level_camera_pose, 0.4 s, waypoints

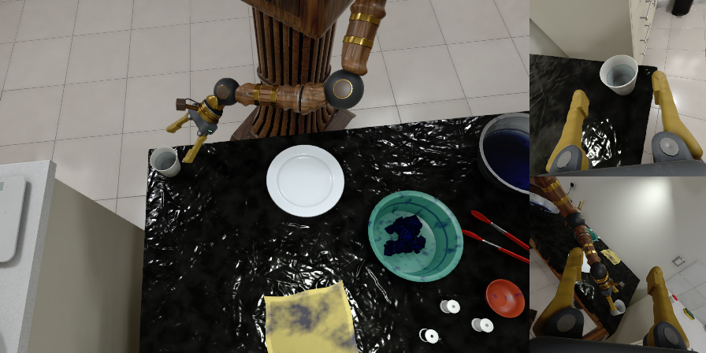R -232 539 729, 55 6 -83, -76 -37 -53, 100. L -288 850 449, -72 54 -43, -51 1 86, 100. Camera 958, -5 93 37, 100 5 0
R442635432555506417424463447100 L428713362428554457449501586100

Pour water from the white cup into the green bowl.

L427713362428554457450501586100
